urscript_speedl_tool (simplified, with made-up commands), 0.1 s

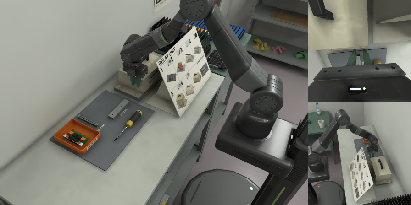R -46 834 1040, 4 100 6, 86 -1 -51, 19. Base. Camera 934, 4 68 74, 100 -5 0

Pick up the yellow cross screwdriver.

speedl(in_tool([-0.028, 0.007, -0.168, 0.00, 0.00, 0.00]), a=5)
rq_move(194)
set_base([0.000, 0.000, 0.00])
